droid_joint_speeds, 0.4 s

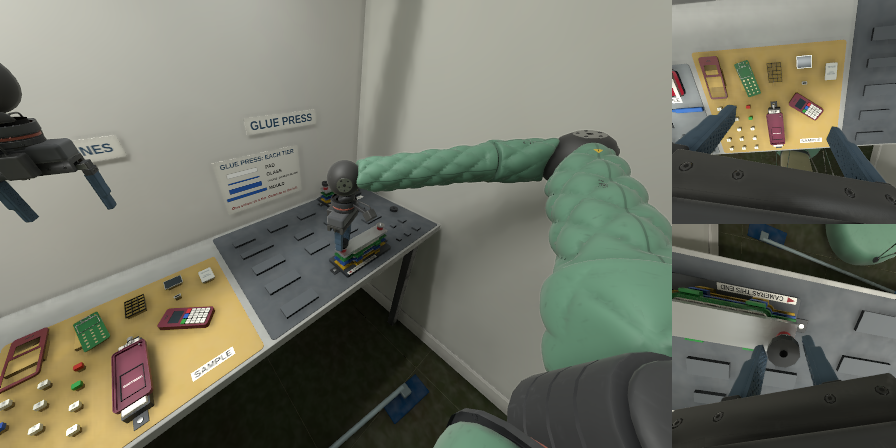R joints 103 59 -106 126 92 -82 -156, 616 -252 108, 0 0 -100, -66 75 0, 44. L joints 109 59 -89 113 106 -101 56, 677 299 322, 0 0 -100, 0 -100 0, 110. Torso joints 579. Base. Camera 143 -33 551, 75 -31 -59, -38 -92 0

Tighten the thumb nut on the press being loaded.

[0.00, 0.00, 0.00, -0.01, 0.01, 0.00, 1.62, 0.75, 0.00, 0.00, 0.00, 0.00, 0.00, 0.00, 0.00, 0.00, 0.000, 0.000, 0.000, 0.000]
